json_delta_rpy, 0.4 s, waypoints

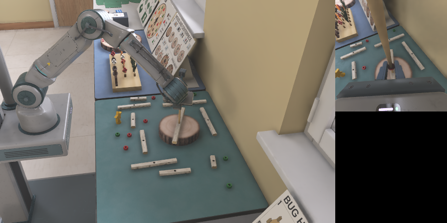R 640 -63 165, 25 66 -71, 93 -35 0, 19. Camera 384 -1112 910, 15 79 -59, 98 -18 2

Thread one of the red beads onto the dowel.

{"arm": {"position": {"x": 0.1, "y": 0.0, "z": -81.7}, "grip": 0.08}}
